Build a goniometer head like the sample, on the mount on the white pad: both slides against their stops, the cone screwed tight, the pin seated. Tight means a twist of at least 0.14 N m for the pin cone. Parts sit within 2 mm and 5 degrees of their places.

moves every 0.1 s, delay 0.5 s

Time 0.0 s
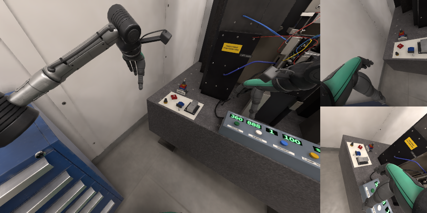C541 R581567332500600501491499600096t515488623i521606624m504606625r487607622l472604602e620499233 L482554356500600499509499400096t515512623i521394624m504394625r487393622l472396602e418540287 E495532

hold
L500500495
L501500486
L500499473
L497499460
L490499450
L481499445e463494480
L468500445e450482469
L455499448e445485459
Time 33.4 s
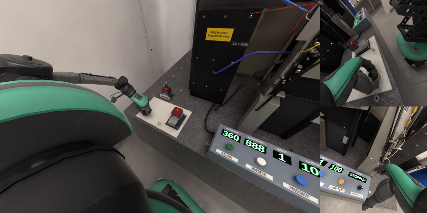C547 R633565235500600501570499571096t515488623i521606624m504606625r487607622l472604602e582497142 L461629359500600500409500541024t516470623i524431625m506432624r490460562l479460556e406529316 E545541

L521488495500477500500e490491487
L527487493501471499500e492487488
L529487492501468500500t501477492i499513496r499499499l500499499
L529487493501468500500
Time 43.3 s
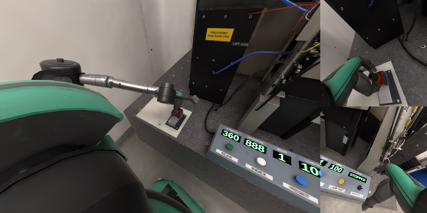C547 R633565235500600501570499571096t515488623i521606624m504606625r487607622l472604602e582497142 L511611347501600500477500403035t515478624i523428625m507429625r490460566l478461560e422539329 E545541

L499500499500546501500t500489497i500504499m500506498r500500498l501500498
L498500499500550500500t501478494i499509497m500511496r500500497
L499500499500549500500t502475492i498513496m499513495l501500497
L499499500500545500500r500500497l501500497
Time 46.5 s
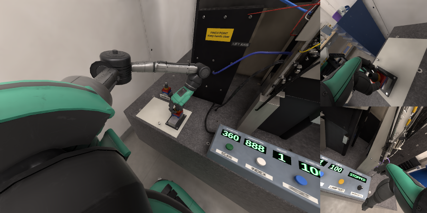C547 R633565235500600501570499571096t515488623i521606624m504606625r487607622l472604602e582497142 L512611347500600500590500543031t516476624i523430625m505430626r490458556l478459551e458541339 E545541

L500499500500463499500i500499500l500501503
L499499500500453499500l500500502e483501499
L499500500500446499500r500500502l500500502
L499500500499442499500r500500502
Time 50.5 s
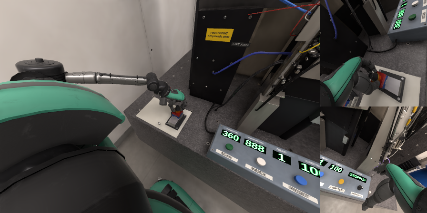C547 R633565235500600501570499571096t515488623i521606624m504606625r487607622l472604602e582497142 L511611347499600500401499489023t516472624i523433625m505435625r491460560l479461555e411535322 E545541

L501499501500559501500
L501500500499559501500
L501499501499559501500t499477492r500499499l500499499e550507517
L501499501500560501500
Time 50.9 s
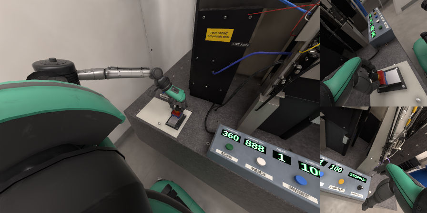C547 R633565235500600501570499571096t515488623i521606624m504606625r487607622l472604602e582497142 L511611347500600500414500551023t516472624i523433625m505434625r491460558l479460553e420538328 E545541

L501499500501560501500
L501499500501559501500r500499499
L501499500501558502500e534498504
L501499500501554502500
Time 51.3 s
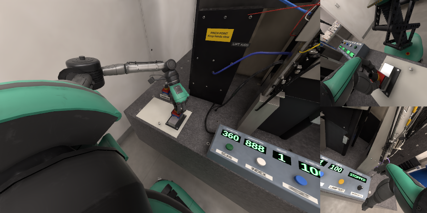C547 R633565235500600501570499571096t515488623i521606624m504606625r487607622l472604602e582497142 L511611347501600500477500597023t516472624i523433625m505435625r490459557l478459552e438542336 E545541

L501499500501546501500t499486496i499508498m501508497
L500499500500534501500t500498500i500501500m500502500
L500499500500520501500t500501500i500499500m500499500
L500499501501501501500t500501500i500498500m499499500
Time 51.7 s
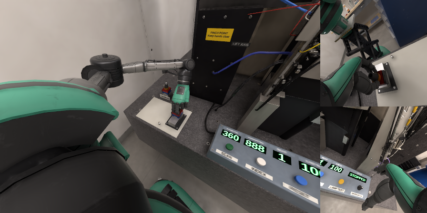C547 R633565235500600500570499571096t515488623i521606624m504606625r487607622l472604602e582497142 L512611347501600500555499584023t515472624i523433625m505434625r490458556l478458551e453542338 E545541

L501500501501483500500t500501500i500498500m500498500e498498500
L500500501500467500500t500502500i500498500m500498500
L499499500500456500500t500503500i500496500m500496500
L499500500500448500500
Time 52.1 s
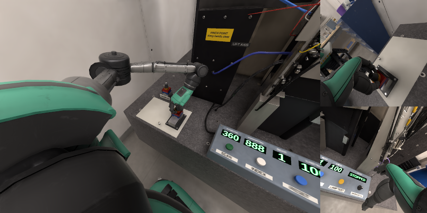C547 R633565235500600501570499571096t515488623i521606624m504606625r487607622l472604602e582497142 L511611347500600499588500548026t516474624i523433625m505434625r490458556l478458551e458542339 E545541

L499500500500443499500t500503500i500499500r500501502l500501501e469500497
L499500500500441499500m501499500r500502506l501502505
L498499499500441499500r500501505l500501504
L499499499500441499500r500501503l500501503
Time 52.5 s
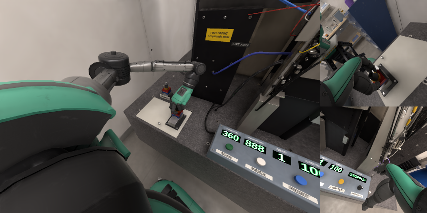C547 R633565235500600501570499571096t515488623i521606624m504606625r487607622l472604602e582497142 L512611347500600500564500577031t515476624i523429625m505431625r490458556l478458551e455542339 E545541

L499499500500441499500r500500502l500500502
L499500500500441499500r500500502
L499500499500442498500i500499500r500500502
L499499498501443498500r500500502l500500502
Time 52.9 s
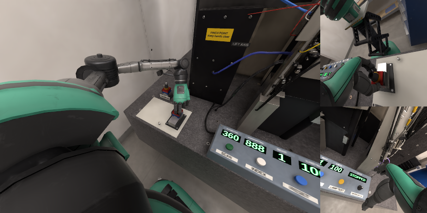C547 R633565235500600501570499571096t515488623i521606624m504606625r487607622l472604602e582497142 L512611347499600501490499600035t515478624i523428625m505428625r490459560l478460555e441542336 E545541

L499499498501446498500r500500502
L500499498501453499500r500500502
L500499498500459499500r500500502l501500501
L501499498500462499500
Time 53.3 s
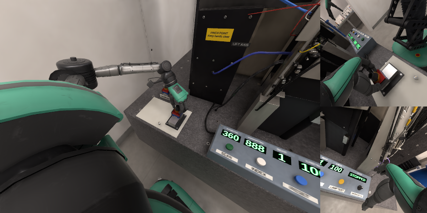C547 R633565235500600501570499571096t515488623i521606624m504606625r487607622l472604602e582497142 L511611347498600500421499561035t515478624i523428625m506428625r490459563l478460557e423539330 E545541

L501500499500463499500
L501500498500463499500l500501501
L500499499500462499500
L501499499501457499500
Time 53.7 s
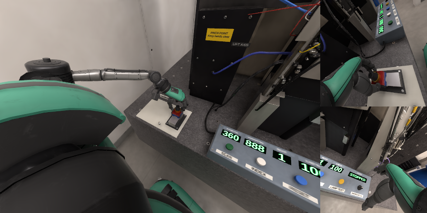C547 R633565235500600501570499571096t515488623i521606624m504606625r487607622l472604602e582497142 L511611347498600500400498499036t515478624i523427625m506428625r490459565l478460558e413535323 E545541

L501500500501452500500
L502500501501450499500e526510519
L501499501500451500500m501501500
L501498501501458500500t500496500i500504500m501505500
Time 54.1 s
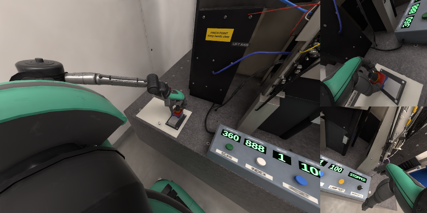C547 R633565235500600501570499571096t515488623i521606624m504606625r487607622l472604602e582497142 L511611346499600499414499450036t515478624i523427625m506428625r490459566l479461559e411534321 E545541

L500501499500468501500
L500501500500481501500t500496500m500505500
Lt500497500i500504500m500504500
L499500500500498501500t500501500i500504500m500501499
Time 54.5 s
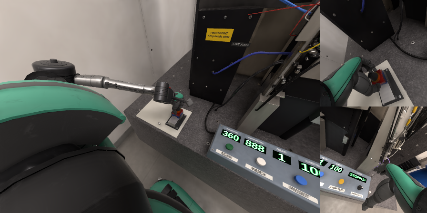C547 R633565235500600501570499571096t515488623i521606624m504606625r487607622l472604602e582497142 L512611347501600500463500407036t515478624i523427625m506428625r490459566l478461560e419538327 E545541

hold
Lt500494499i500501500m499504499
L500500499500502500500t501483496i499506498m499509497r500500497l501499498
L500500499500509500500t501480495i499507498m499510497
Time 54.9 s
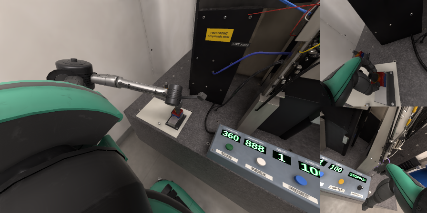C547 R633565235500600501570499571096t515488623i521606624m504606625r487607622l472604602e582497142 L511611347501600500493500400028t515475624i523432625m507433626r490459566l478461560e426541331 E545541

L499500500500518500500t501482495i499508497l501499497
L499499500500531500500m500510496r500500497l501500497
L499499500500541500500t501482495i499509498
L499500499500548500500t501479494i499510497m500511496r500500497l500500498
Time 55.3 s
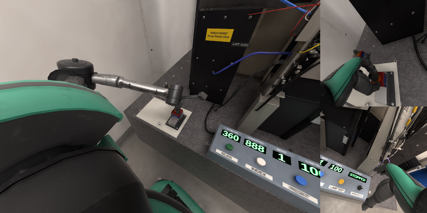C547 R633565235500600501570499571096t515488623i521606624m504606625r487607622l472604602e582497142 L511611347500600500492500400026t515474624i523433625m506434625r490459565l479461559e426541331 E545541

L499500499500550500500t501476492i499512497m500513495r500500497l500500498
L499500499500548500500t501475492i499513496l500500498
L499499500500543500500r500499497l500499498
L499499501500539500500l500499498
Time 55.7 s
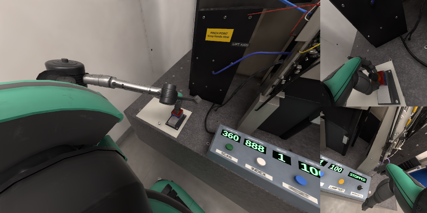C547 R633565235500600501570499571096t515488623i521606624m504606625r487607622l472604602e582497142 L511612347500600500456499410024t516473624i523433625m506435625r490459561l479460556e418538326 E545541

L499500501500537500500
L500500502500537500500r499499499l500499499
L500500501499538500500
L500500501499543500500
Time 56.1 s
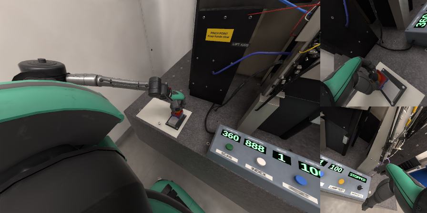C547 R633565235500600501570499571096t515488623i521606624m504606625r487607622l472604602e582497142 L511612346499600500411499455024t516473624i524434625m507435625r491459559l479460553e411535321 E545541

L500500501499549500500t500476492i498512497r500499499l500499499
L500500501499555500500e533509521
L500500501499558500500
L501499501500559501500t499477492
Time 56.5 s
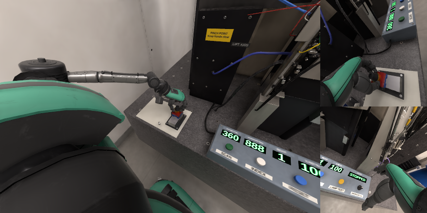C547 R633565235500600501570499571096t515488623i521606624m504606625r487607622l472604602e582497142 L511611347499600500400499505024t516473624i524434625m507435625r490458557l478459552e413535323 E545541

L501500501500560501500
L501500501500560501500t499479493i498511497m499512496e550507516
L501499501500560501500
L501499501501559502500
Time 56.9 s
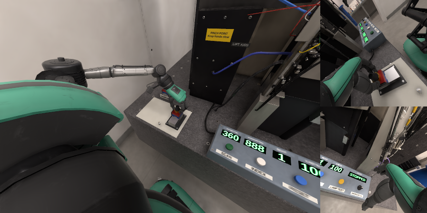C547 R633565235500600501570499571096t515488623i521606624m504606625r487607622l472604602e582497142 L511611347500600500428500570024t516473624i524434625m507435625r490457556l478458551e425539331 E545541

L501500500501559502500e540500506
L501500500501557502500t499480494i499510497
L501499501501553501500
L501499501500544501500t499490498i499505499m500506498
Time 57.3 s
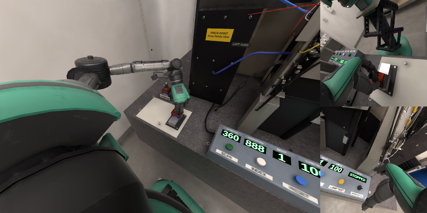C547 R633565235500600501570499571096t515488623i521606624m504606625r487607622l472604602e582497142 L512611347502600500502500600024t516473624i523434625m506435625r490457556l478458551e443542337 E545541

L501500500501533501500t501500500i499500500m500501500e510495501
L500500500501516501500t500501500i500499500m500499500
L500499500501498501500t500501500i500498500m500498500
L500500501500479501500t499502500i500498500m500498500
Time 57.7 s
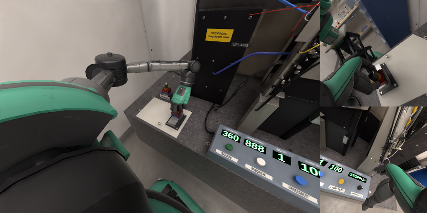C547 R633565235500600501570499571096t515488623i521606624m504606625r487607622l472604602e582497142 L512611347501600500571499570024t516473624i524434625m506435625r490457556l478458551e456542339 E545541

L500500501500465500500t500502500i500497500m500497500
L499500501500454500500t500504500i500496500m500495500r500500503l500502503
L499499500500446500500t499503500i500498500r500501504l500501503e475500498
L499499500500442500500r500502507l500501503
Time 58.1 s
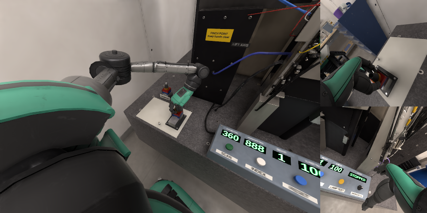C547 R633565235500600501570499571096t515488623i521606624m504606625r487607622l472604602e582497142 L512611347501600500587499550028t516475625i523432625m506433626r490457556l478458551e458541339 E545541

L499499500500441499500l501502505
L499500500500441499500r500500504l501502505
L498500499500441499500r500500502
L499499499500441499500r500500502e450490483
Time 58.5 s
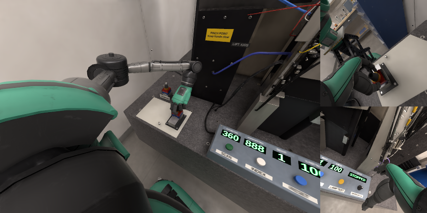C547 R633565235500600501570499571096t515488623i521606624m504606625r487607622l472604602e582497142 L512611347500600500545500589035t516478625i523428625m506428626r490458558l478459553e452543338 E545541

L499499499501441499500l500500501
L499499499501442498500r500500502l500500501
L499499499501444498500
L499499499500448498500
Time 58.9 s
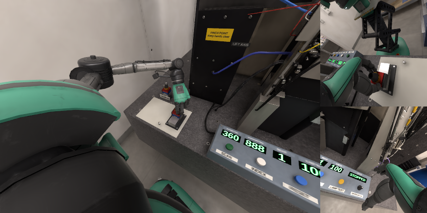C547 R633565235500600501570499571096t515488623i521606624m504606625r487607622l472604602e582497142 L512611347499600500466499594036t515479625i523428625m506427626r490459564l479461558e436542335 E545541

L500499498500454498500
L500500498500459499500
L501499498501462499500
L501499498500463499500
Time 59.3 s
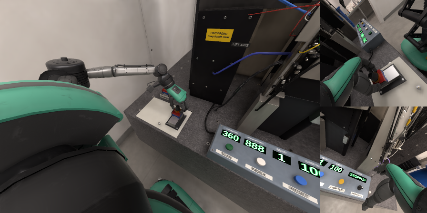C547 R633565235500600501570499571096t515488623i521606624m504606625r487607622l472604602e582497142 L511612347498600500409498541036t515479625i523428625m506427626r490459566l478461559e419537327 E545541

L501499498500463499500
L501500499500461500500
L501500500500456500500
L501499501501452499500
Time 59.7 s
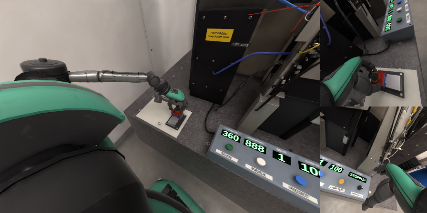C547 R633565235500600501570499571096t515488623i521606624m504606625r487607622l472604602e582497142 L511612347499600500401498483036t515479625i523428625m506427626r490459566l478461559e411535322 E545541

L501499501501450499500e526512518
L501500500501452500500t500498500i501502500m500503500
L501500500500460500500t500494500i501505500m500506500
L500500500500471501500
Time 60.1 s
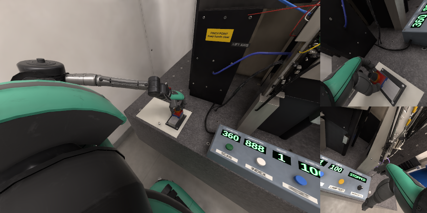C547 R633565235500600501570499571096t515488623i521606624m504606625r487607622l472604602e582497142 L511612347499600499425498434036t515479625i523428625m506427626r490459566l478461559e412535322 E545541

L500500500500483501500t500495500i500505500m500506500
Li499501500m500502499
Lt501488497i499505499m500507497r500500498l501500499
Lt502478493i498510497m500511495r500500497l501500497
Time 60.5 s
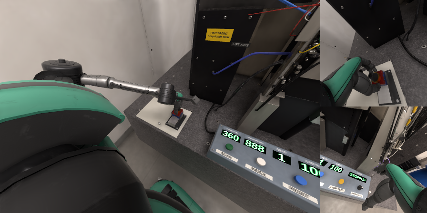C547 R633565235500600501570499571096t515488623i521606624m504606625r487607622l472604602e582497142 L512612347501600500478500402032t515477625i524430625m506430626r490459566l478461559e422540329 E545541

Lt503474491i498512496m500513495
L499500500500503501500t503472490i498514496m499515494r500500497
L499499500500509500500t502478493i499510497m499512496r500500497l501500497
L499499500500518500500t501481494i499509497m499511496
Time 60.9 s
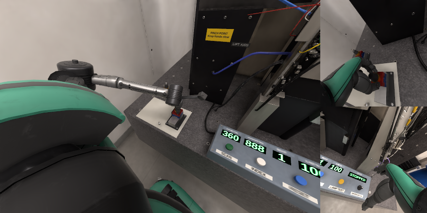C547 R633565235500600501570499571096t515488623i521606624m504606625r487607622l472604602e582497142 L512612347501600500493500400026t515474625i524433625m506432626r490459566l479461559e426542331 E545541

L499499500500529500500r500500497
L499500500500538500500t501479493i499510497r500500497l500500498
L499500499500545500500t501476491i499511497m500512495
L499499499500548500500t501473490i498513496m500514494r500499497l500499498
L499499500500546500500t501472489
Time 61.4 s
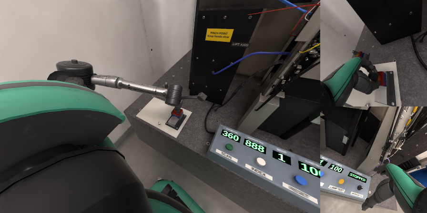C547 R633565235500600501570499571096t515488623i521606624m504606625r487607622l472604602e582497142 L511612347500600500485500401023t516472624i524434625m506433625r490459562l479461555e423541330 E545541

L499500500500542500500i498514496m500515494l500499499
L500500501500539500500r499499499l500499499
L500499501500538500500
L500499501500538500500
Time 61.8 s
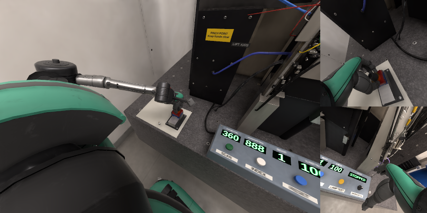C547 R633565235500600501570499571096t515488623i521606624m504606625r487607622l472604602e582497142 L511612347499600500437499422023t516472624i524434625m506433625r490460559l479461553e413536323 E545541

L500500501499537500500r500499499l500499500
L500499501499536499500
L500499501499532499500
L501499501500528500500t500474490i498513496
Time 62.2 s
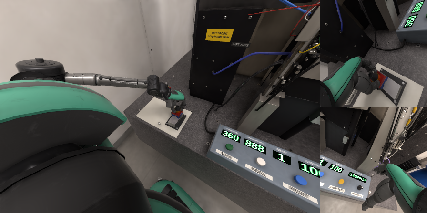C547 R633565235500600501570499571096t515488623i521606624m504606625r487607622l472604602e582497142 L511612347499600500405499470023t516472624i524434625m506433625r490458557l479459551e411535322 E545541

L501499501500526501500e517503512
L501499501500525501500
L500499501500525500500
L500500500500525500500
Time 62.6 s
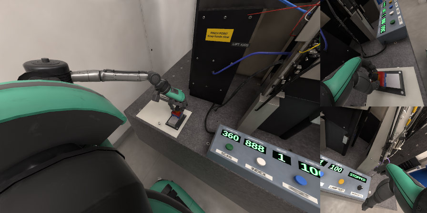C547 R633565235500600501570499571096t515488623i521606624m504606625r487607622l472604602e582497142 L511612347500600500402500519023t516471624i524434625m506433625r490457556l478458551e415536325 E545541

L500499500500525501500
L501499500500525501500t499477492i498511497m499513495
L501499500500525501500t500475491i498512496
L501499500500525500500t499478492i499511496m500512495
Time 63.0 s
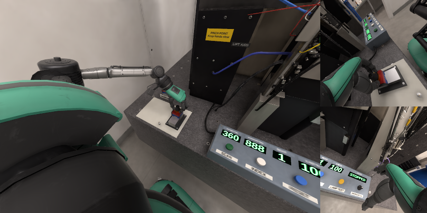C547 R633565235500600501570499571096t515488623i521606624m504606625r487607622l472604602e582497142 L511611347500600500415499552023t516472624i524434625m506433625r490457556l478458551e421538329 E545541

L501499500500525501500t500474490i499513496m500514494
L501499500500525501500t500473489e522502508
L501499500500525501500t500472489
L501499500500525500500
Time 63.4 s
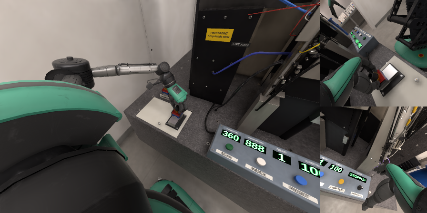C547 R633565235500600501570499571096t515488623i521606624m504606625r487607622l472604602e582497142 L511611347500600500437500578023t516472624i524434625m506433625r490457556l478458551e428540332 E545541

L501499500500525500500
L501499501500526501500
L501499500500526501500e521499505
L501499500501525501500
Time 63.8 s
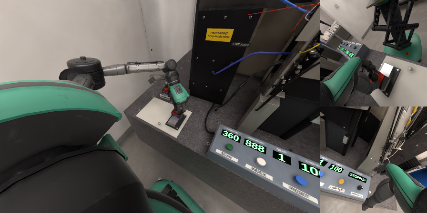C547 R633565235500600501570499571096t515488623i521606624m504606625r487607622l472604602e582497142 L511611347500600500467500595023t515472624i524435625m506433625r490457556l478458551e437541335 E545541

L500499500501525501500
L500499500500525500500
L500499500500525500500
L501499500500524500500
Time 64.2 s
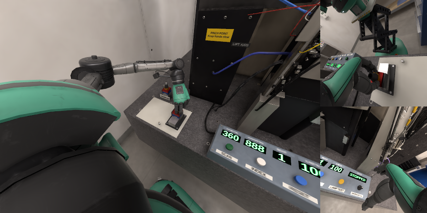C547 R633565235500600501570499571096t515488623i521606624m504606625r487607622l472604602e582497142 L512611347500600500502500600023t515471624i525435625m506433625r490457556l478458551e445542337 E545541

L500499500501519501500
L500499500501513501500
L500499500501510500500
L500500500500499500500
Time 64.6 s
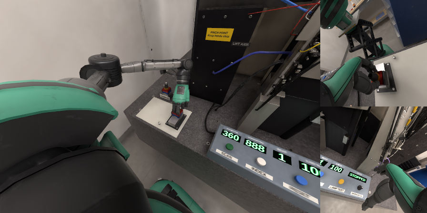C547 R633565235500600501570499571096t515488623i521606624m504606625r487607622l472604602e582497142 L511611347501600500535500594023t516471624i524434625m506433625r490457556l478458551e451542338 E545541

Lt496473490i498514496
L499499500500496500500
hold
hold
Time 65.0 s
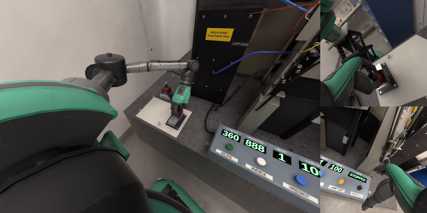C547 R633565235500600501570499571096t515488623i521606624m504606625r487607622l472604602e582497142 L511611347500600500556500583023t518471624i524434625m506434625r490457556l478458551e454543338 E545541

L500499500500486500500t496473490
L500499501500474500500
L500499502500478500500
hold
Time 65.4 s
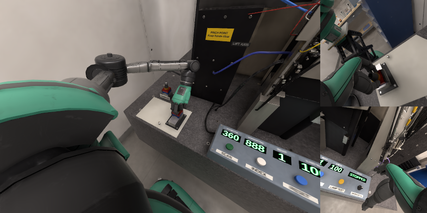C547 R633565235500600501570499571096t515488623i521606624m504606625r487607622l472604602e582497142 L511611347500600500553500585023t517472624i524434625m506434625r490457556l478458551e453543338 E545541

L500499502500498499500
L498499502t502480493i498509497m500512496
Lt501493498i499503499m500504499
Lt500501500i500499500m499500500
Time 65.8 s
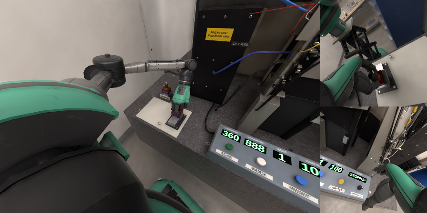C547 R633565235500600501570499571096t515488623i521606624m504606625r487607622l472604602e582497142 L511611347500600500533500594023t512471624i524435625m506432625r490457556l478458551e450543338 E545541

Lt500501500i500499500m500499500
L500499501t500502500i500499500m500499500
Lt500502500i500498500m500498500
Lt501507500i500495500m500495499r500501501l500501501
